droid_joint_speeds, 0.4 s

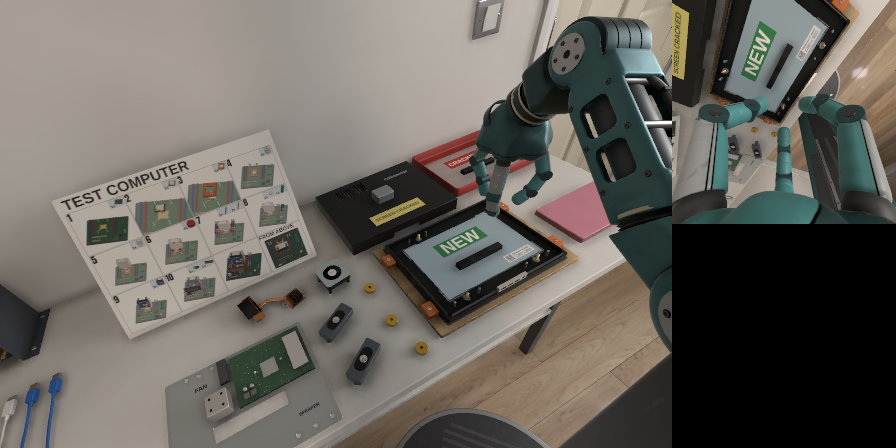R joints -25 -13 135 13 -84 161, 317 134 197, 0 -2 -100, -68 -73 1, 42, tips 0 -29 152, 25 14 152, -26 15 152. Torso joints 829. Base. Camera -162 183 559, 65 36 -67, 37 -92 -13

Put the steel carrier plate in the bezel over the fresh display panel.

[0.10, 0.12, -0.15, 0.08, -0.03, -0.07, 0.71, 0.000, 0.000, 0.000, 0.000, 0.000, 0.000, 0.000, 0.000, 0.000, 0.000, -0.127, 0.000, 0.000]
